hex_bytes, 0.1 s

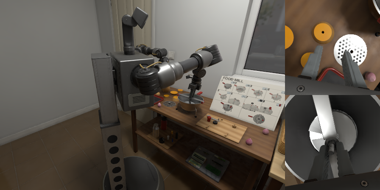R 381 484 1047, -11 99 12, 72 -1 70, 15. L 257 447 1264, 35 92 -14, -37 0 -93, 34. Base. Camera 623, -1 41 91, 100 2 0

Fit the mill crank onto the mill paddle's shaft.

7FC80081A800800800DD2800800800800800800AFB800800800
